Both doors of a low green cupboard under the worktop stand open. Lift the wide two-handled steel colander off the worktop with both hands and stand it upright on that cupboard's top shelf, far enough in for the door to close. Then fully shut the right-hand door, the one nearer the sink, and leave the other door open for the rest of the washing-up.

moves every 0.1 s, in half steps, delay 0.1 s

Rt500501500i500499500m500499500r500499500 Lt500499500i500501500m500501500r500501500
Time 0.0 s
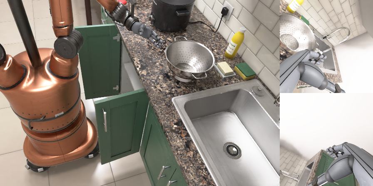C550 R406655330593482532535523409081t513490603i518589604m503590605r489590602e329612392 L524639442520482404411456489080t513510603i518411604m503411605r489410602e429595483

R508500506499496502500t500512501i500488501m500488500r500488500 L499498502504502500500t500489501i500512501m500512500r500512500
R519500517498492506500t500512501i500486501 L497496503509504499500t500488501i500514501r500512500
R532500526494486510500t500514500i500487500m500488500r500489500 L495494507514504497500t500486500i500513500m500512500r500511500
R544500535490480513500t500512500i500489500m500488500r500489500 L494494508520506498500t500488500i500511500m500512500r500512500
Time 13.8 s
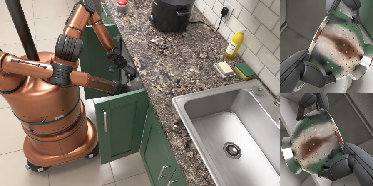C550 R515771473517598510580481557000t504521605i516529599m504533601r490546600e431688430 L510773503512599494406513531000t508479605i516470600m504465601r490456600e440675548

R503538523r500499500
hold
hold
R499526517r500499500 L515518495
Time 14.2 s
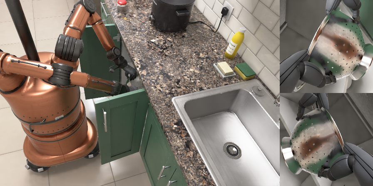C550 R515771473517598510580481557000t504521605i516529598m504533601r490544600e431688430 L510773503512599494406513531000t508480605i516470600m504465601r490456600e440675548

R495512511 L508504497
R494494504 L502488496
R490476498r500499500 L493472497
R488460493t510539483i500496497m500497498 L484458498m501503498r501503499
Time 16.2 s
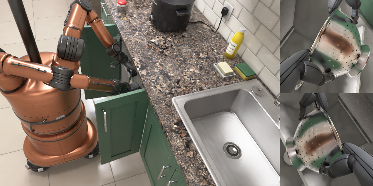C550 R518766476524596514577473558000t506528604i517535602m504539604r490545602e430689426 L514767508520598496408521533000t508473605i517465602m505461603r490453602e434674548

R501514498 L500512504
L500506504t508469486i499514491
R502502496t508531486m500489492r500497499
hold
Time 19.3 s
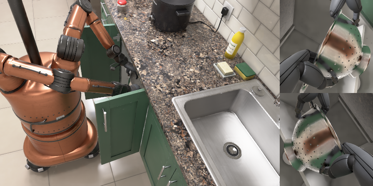C550 R519770476525596514577471557000t505528604i517534601m504538603r490545602e430693426 L513768507520598496407521529031t513483604i517439605m504439605r489438602e434675548

Rt510530488i499487491r500496498 L488472478491478511500
L488474478493476512500
L488476478493476512500
L491480481491478511500
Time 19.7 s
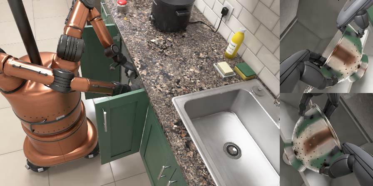C550 R519770476525596514577471558000t505527605i517533600m504538603r490545601e430693426 L510763502513599493402513513031t513483604i517439605m504439605r489438602e438667547

L493484486492482510500
L495490491496490505500
L498496495499496502500
hold
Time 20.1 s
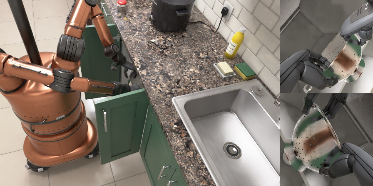C550 R519770476525596514577471558000t505527605i517533600m504538602r490544601e430693426 L508759498507599489400507499031t513483604i517439605m504439605r489438602e442662546

L500498500
hold
L497502503500502500500t500496500i500504500m500504500r500504500
L495506507501508498500
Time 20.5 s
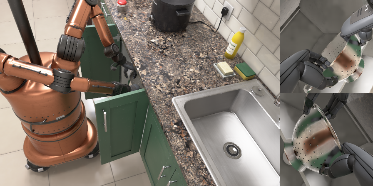C550 R519770476525596514577471558000t505527605i517533600m504538602r490544601e430693426 L508759498507599489400506499031t513483604i517439605m504439605r489438602e442662545

Ri499487490m501487490 L494508508502512496500t500496500i500504500m500504500r500504500
L494508510502516496500t500497500i500504500m500504500r500504500
L495506507501514498500t500497500i500504500m500504500r500504500
L497504503501508498500t500497500i500504500m500504500r500504500
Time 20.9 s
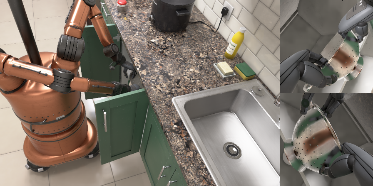C550 R519770476525596514577471558000t505527605i517533600m504538602r490544601e430693426 L507761500508599490401509507022t513478604i517444605m504444605r489443602e439663546

Lt500497500i500504500m500504500r500504500
Lt500497500i500504500m500504500r500504500
Lt500496500i500504500m500504500r501500500
Lt500502500i500505500m500505500r500499500
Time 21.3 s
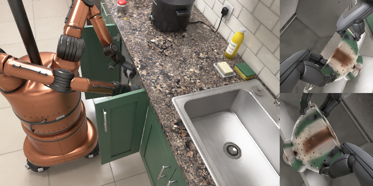C550 R519770476525596514576471558000t504526605i517532600m504537602r490544601e430693426 L507761500508599490401510511013t513475604i517449605m504449605r489448602e438663546

Li500505500m500505500
Li500505500m500505500
Li500505500m499500500
Lt500492499i500503499m500501499r500501500
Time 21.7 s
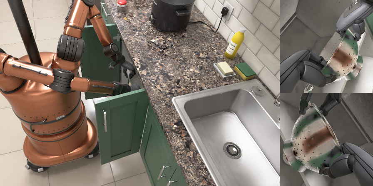C550 R519770476525596514576471558000t504526605i517532600m504537602r490544601e430693426 L507761500508599490401509511010t513476604i517454605m504453606r489447602e438663546

Lt501481494i500508495m500504497r501502499
Lt503472488i499513492m501508496r501504499
R496500500500502500500 L497502503500502500500t503476488i499514492m501508496
R488504502498504499500 L490506502501506498500t503478489i498515492m501509496
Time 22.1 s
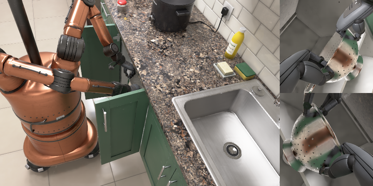C550 R519770476525596514576471558000t504526605i517532600m504537602r490544601e430693426 L507761500508599490401509510000t513467602i519457604m503455604r490449601e438663546

R482508501496506498500 L485512505500510496500t503478489i497516492m500509496r500503499
R478512502495510496500 L484520508500514496500m500510496
R480514500495512496500 L487526510502518494500t504477489
R486518498494512498500 L494530508505518493500
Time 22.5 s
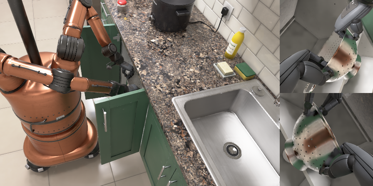C550 R515772477528596510579471555000t504526605i517532600m504538602r490544601e430692424 L504764501510599489402512518000t513467602i517458604m505456605r490451601e433667547

R494520498496512498500 L502530505505518493500
R502520496496512498500t511532487i499488492m501486490r500499500 L510528502507518494500
R507520494498510499500 L519526501507516494500
R512518492498508499500 L523526501507514494500
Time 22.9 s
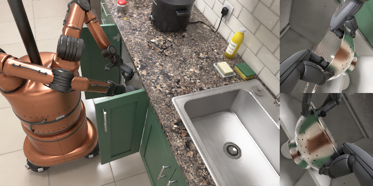C550 R514776476530595505583471549000t505526605i517532599m504538602r490543601e430692426 L505770502514599491407516532000t513467603i517458604m506457605r490452601e431674548

R514516493498508499500 L524522499506512496500
R516512494500506500500 L520516500505510498500
R513512495502506501500 L518512499505506498500t503475487m498509495
R510508496 L514510502504504500500
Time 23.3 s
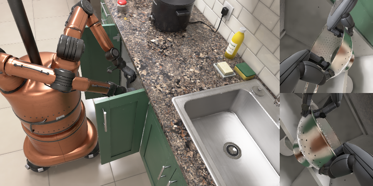C550 R517780475532595502584470545000t506526605i517532600m504538602r490543601e430697429 L509774502517598493411518542000t514468603i517458604m506457605r490452601e436679548

R506506496 L510510502503502499500
R503502497498502504500
R502502496 Lm501507496
hold
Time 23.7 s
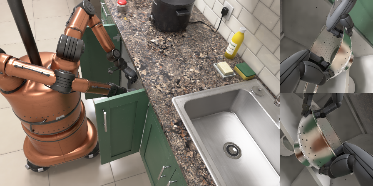C550 R518781475533594503585469543000t506526605i517532600m504538602r490543601e430699430 L511775501518598495412518544000t513468603i517458604m503457604r490452600e438680548

Rt509532487i499488491m501485489
R500502496t504517496i499494496m500492495 L501504503
R499502493t501500500i500499500m500499500r500499500 L501500503
R497502492t500498500i500502500m500502500r500502500 L503498503
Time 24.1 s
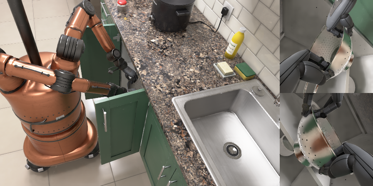C550 R518781475533594503585469543000t506526605i517533600m504538602r490543601e429699430 L511775501518598495412518544000t513467603i517458604m505457604r490452601e438680548

R495500491t500496499i500504500m500504500r500504500
R496500490t502492499i500514502m500509500r500509500
R495500491t505485499i501528503m500522502r499521501 L499498502
R495500496t505491500i500524502m499520501r499517500 Lt504476487m499509495r500502500
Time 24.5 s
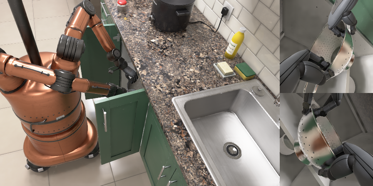C550 R517781474532595502585470543004t506523605i517537601m504542603r490547601e430698429 L511775501518598495412518544000t513468603i517458604m505456604r490452601e438679548

Rt504497500i500515501m499515501r500511500 L500498500
R496492498m499505501r501502500
R492478494i500501501m500501501 Lt505475487m501507496r500503499
R489464489t501501500
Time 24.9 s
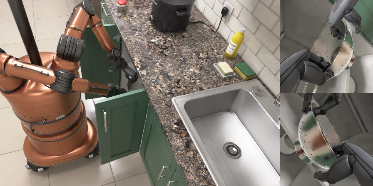C550 R516780473532595502586471543037t511514604i517563605m503564605r489565602e430697428 L511775502518598495412518544000t512468603i517459604m502457604r490452601e438679548

R486452486
R485440483500498500500 Li499514493
R482428480499494502500
R480420474501490503500
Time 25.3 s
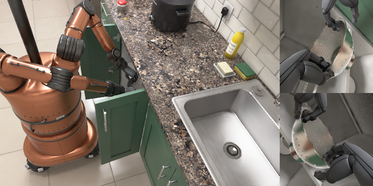C550 R514770470532595502585471543036t512515604i517563605m503564605r490564602e430685422 L511775502518598495412518544000t512468603i517459604m502457604r490452601e438679548

R479414472503486503500
R478410469505480504500 L502498505500496500500
R478408465505476504500 L508498518500488500500
R477408460505474504500 L516498530500480500500
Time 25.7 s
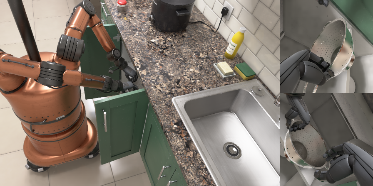C550 R509752464530595507581471552036t512515604i517563605m503564605r490564602e426668411 L512775502518598495411518543000t512468603i517459604m502456604r490452601e438679548

R477408460503474503500 L521498539500474500500
R479410461503476503500 L524498542500472500500
R481410457504476502500 L525498543500470500500
R482412449503478499500e461460464 L527498544500470500500
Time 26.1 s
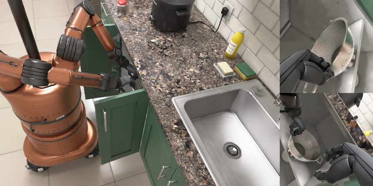C550 R504731456525596514570472565036t512515604i517563605m503564605r490564602e418656401 L516775510518598498405518527000t512468603i517459604m502456604r490452601e438679548

R485414442503482499500 L530496543501470498500t506475487m501507497r501504498
R490422435503484499500 L528496538501474498500e520496498
R495432424503484499500 L523498529500480500500e525492497
R497446412503486499500 L515498517500486500500t503487495i500507497m501504498r500502499
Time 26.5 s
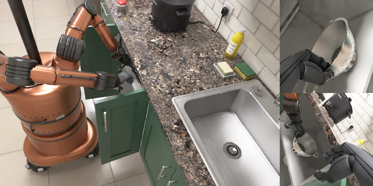C550 R501715445524595519561470573036t512515604i517563605m503564605r490564602e409649393 L521775518518598502402518508000t512468603i517459604m502456604r490452601e442679548

R501462405501486498500 Lt499500500i500501500m500500499r499500500
R499490402500486500500 Lt500502500i500498500m500498500r500497500
R498518406501488503500 L500498500t500503500i500496500m499496500r500495500
R495546418500488504500 Lt501509500i500487501m500489501r500490501
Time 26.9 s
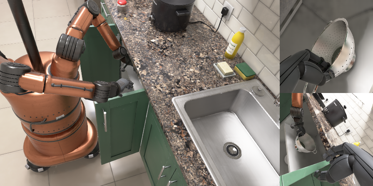C550 R500705423523595523551469580036t512515604i517563605m503564605r490564602e406652387 L524775521518598503402518500001t512471604i517458605m502455604r490451601e444678548

R491570433498488506500 Lt501518500i500481501m500486501r500487501
R489580452495490507500 Lt501515500i500483500m500485500r500492501
R487578469495492507500 Lt500507501i500489500m501490500r500493500
R489566480496494505500 L498494499
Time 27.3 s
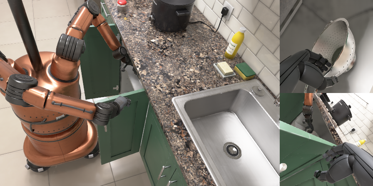C550 R498719408517596523545471585036t512515604i517563605m503564605r490564602e409665385 L524775521518598503402518500032t513485604i517441605m502441605r490439602e444678548

R492552488496496505500 L494482500
R494532493 L486470498t500499500
R496512498 L477464497
L466462494503500499500
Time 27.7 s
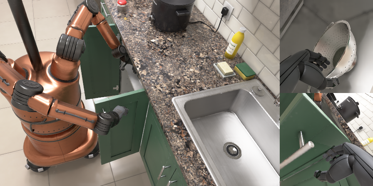C550 R496730405513597522543475587036t512515604i517563605m503564605r490564602e411672385 L523771521518598503402518500038t512486605i517436605m503436605r490435602e443675548

R500500500 L450462490504498500500
L439472485507498499500
L432490482507498499500
R500498500 L430508482507496499500
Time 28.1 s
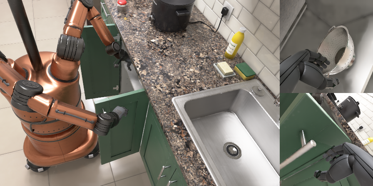C550 R496731405513597521543475587036t512515604i517563605m503564605r490564602e411672385 L512763519519598507402519500037t513486604i517436605m503436605r490435602e434667547

L432518481508496497500e454522501
L440522482508498497500e470520500
L452522485507498499500e478520502
L470516490e491514501
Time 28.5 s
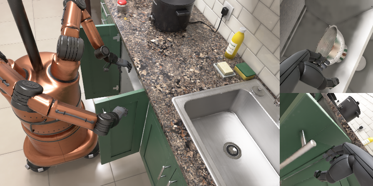C550 R496731405513597521543475587036t512515604i517563605m503564605r490564602e411672385 L498766515521597513402521498037t513486604i517436605m503436605r490435602e425671547

L486508496
L498502499
L500500500
hold
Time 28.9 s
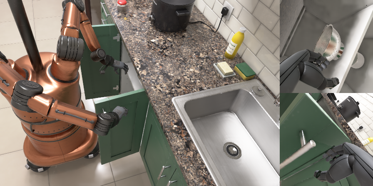C550 R496730405513597521543475587036t512515604i517563605m503564605r490564602e411672385 L494768514521597515402521498037t513486604i517436605m503436605r490435602e423673547

hold
hold
L499502502
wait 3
R493498517503500499500
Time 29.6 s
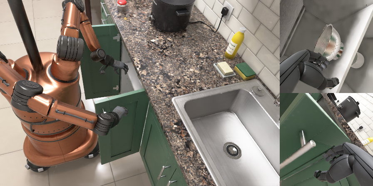C550 R496730405513597521543475587036t512515604i517563605m503564605r490564602e411672385 L494769514521597515402521498037t513486604i517436605m503436605r490435602e423673547

R486496533504500500500
R482496538
R484500539503502499500
R482502542503506497500
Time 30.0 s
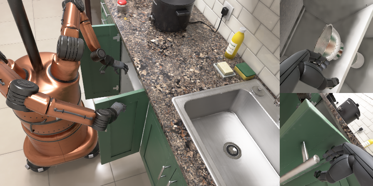C550 R493730412513596523543473586036t512515604i517563605m503564605r490564602e408669383 L494769514521597515402521498037t513486604i517436605m503436605r490435602e423673547

R478504547506512496500
R477506555508516497500i501501500
R480506559508516497500
R485506563509516495500
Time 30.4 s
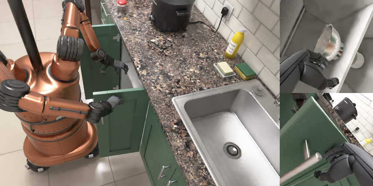C550 R489731423518595526551468580036t512515604i518563605m503564605r490564602e403665379 L494769514521597515402521498037t513486604i517436605m503436605r490435602e423673547

R490506565509518495500
R494506567509518495500
R498506566509518495500
R505506565509516495500
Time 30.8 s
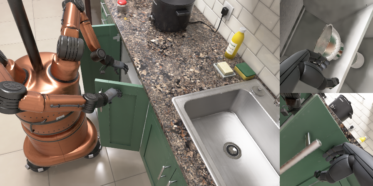C550 R488732435524593529558462572036t512515604i518564605m503564605r490564602e400665377 L494769514521597515402521498037t513486604i517436605m503436605r490435602e423673547

R510506565508516492500
R514508564508518492500
R520508562507518494500
R527506559507518494500
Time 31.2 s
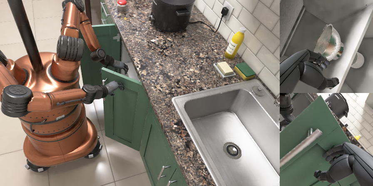C550 R490734451533589531566455560036t512515604i518564605m503564605r490564602e404672378 L494769514521597515402521498037t513486604i517436605m503436605r490435602e423673547

R530506558508518492500
R533508555506518492500
R538508550506518492500e531554535
R541506547505516493500e527554535
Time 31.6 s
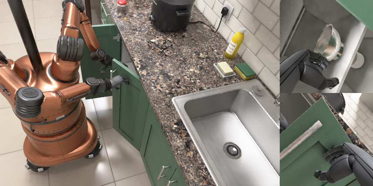C550 R498736464542586530571448548036t512515604i518564605m503563605r490564602e410681384 L494769514521597515402521498037t513486604i517436605m503436605r490435602e423673547

R540506540505516493500e524548536
R536506532505514493500
R534504527505512493500
R530502521502512494500
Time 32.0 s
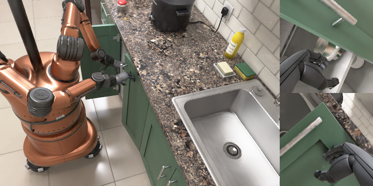C550 R507737472549582528573443538036t512515604i518564605m503563605r490564602e416691392 L494769514521597515402521498037t513486604i517436605m503436605r490435602e423673547

R525504517502510496500
R520502510502506496500e511506520
R514502508502504496500e509498515
hold
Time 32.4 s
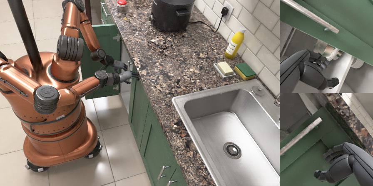C550 R512738475553581526574441532036t512515604i518564605m503563605r490564602e419695398 L494769514521597515402521498037t513486604i517436605m503436605r490435602e423673547

R501500503
hold
hold
R489498491e496492490
R474498478e488486476
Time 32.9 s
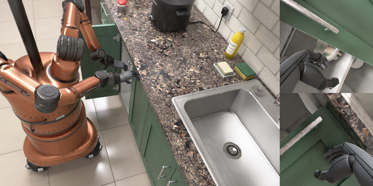C550 R512738475554580526574440531036t512515604i518564605m503563605r490564602e420695399 L494769514521597515402521498037t513486604i517436605m503436605r490435602e423673547

R458500465e475486457
R446500458e464492446
R439500453e457500443
R439500453
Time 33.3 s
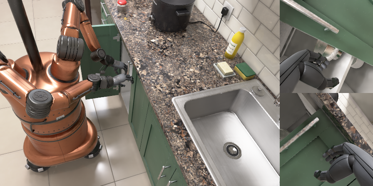C550 R502738468554580526574440531036t512515604i518564605m503563605r490564602e415692391 L494769514521597515402521498037t513486604i517436605m503436605r490435602e423673547

R449500461
R464500472
R482500486
hold
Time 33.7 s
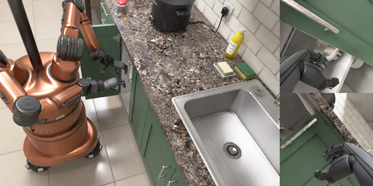C550 R493738460554580526574440531036t512515604i518564605m503563605r490564602e406692381 L494769514521597515402521498037t513486604i517436605m503436605r490435602e423673547

hold
hold
hold
hold
